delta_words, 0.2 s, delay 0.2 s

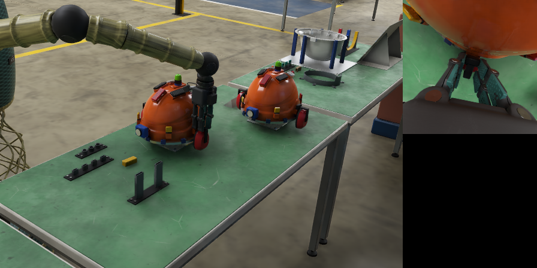R 43 752 1657, -2 100 0, 66 2 75, 28. Base. Camera 875, 2 43 90, 100 -5 0

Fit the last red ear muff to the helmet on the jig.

R left 1 down 12 away 1 tipright 1 close 28 B500500500
